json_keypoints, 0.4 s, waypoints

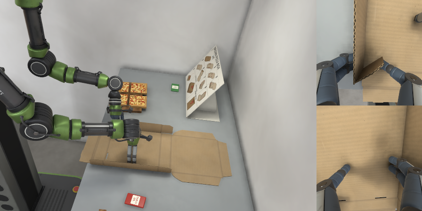R 523 9 839, 5 -1 -100, -1 -100 1, 90, tips 0 -54 146, 12 52 147, -12 53 147. L 424 159 840, 14 -2 -99, -1 -100 2, 41, tips 0 28 138, 12 -30 140, -12 -30 140. Base. Camera 599 -809 1828, 1 77 -64, 99 6 9
{"right": {"points": [516.8, 10.3, 959.0, 523.1, 64.0, 838.7, 521.9, -45.7, 839.7], "thumb": [0.0, -54.0, 145.7], "index": [11.5, 52.5, 146.6], "middle": [-11.5, 53.1, 146.5]}, "left": {"points": [407.8, 162.0, 959.0, 424.0, 128.9, 840.7, 424.9, 189.9, 839.5], "thumb": [0.0, 28.3, 138.0], "index": [11.5, -29.8, 139.9], "middle": [-11.5, -29.8, 139.6]}, "base": [0.0, 0.0, 0.000]}

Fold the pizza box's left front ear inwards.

{"right": {"points": [514.5, 6.0, 948.2, 521.0, 61.2, 829.2, 520.5, -45.4, 827.5], "thumb": [0.0, -54.0, 146.2], "index": [11.5, 51.7, 146.6], "middle": [-11.5, 46.2, 148.5]}, "left": {"points": [397.4, 160.8, 959.0, 413.5, 128.4, 840.7, 414.3, 188.1, 839.6], "thumb": [0.0, 26.6, 138.0], "index": [11.5, -28.8, 139.9], "middle": [-11.5, -28.8, 139.6]}, "base": [-0.1, 0.0, 0.000]}
